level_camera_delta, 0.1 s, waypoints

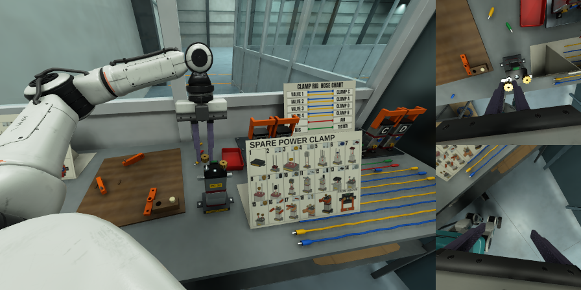R 363 212 -117, 0 100 0, 81 0 -59, 128. L -40 302 356, 2 98 -20, 99 0 12, 23. Base. Head 36 36. Camera 540, 0 59 81, 100 0 0

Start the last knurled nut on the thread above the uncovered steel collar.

R500500499 L502507497499497499477 B500500500 E502504
